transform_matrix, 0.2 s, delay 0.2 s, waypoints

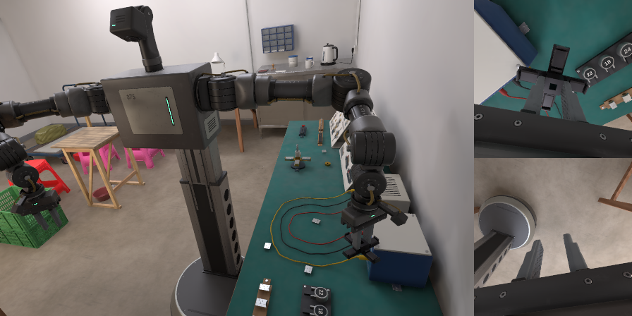R 414 -332 217, 0 0 -100, 56 -83 0, 33. L 285 682 189, 0 1 -100, 65 -76 -1, 26. Base. Camera 892 597 780, -82 -33 -46, -30 94 -13
right matrix: 0.826 0.564 0.000 0.414 0.564 -0.826 0.003 -0.332 0.002 -0.002 -1.000 0.217; gripper: 0.033
left matrix: 0.756 0.654 0.000 0.285 0.654 -0.756 0.009 0.682 0.006 -0.006 -1.000 0.189; gripper: 0.026
base: 0.000 0.000 0.000

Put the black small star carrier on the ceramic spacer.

right matrix: 0.826 0.564 0.002 0.414 0.564 -0.826 0.006 -0.333 0.006 -0.004 -1.000 0.217
left matrix: 0.784 0.621 -0.006 0.199 0.621 -0.784 0.002 0.629 -0.003 -0.006 -1.000 0.194; gripper: 0.000
base: 0.001 0.000 0.000
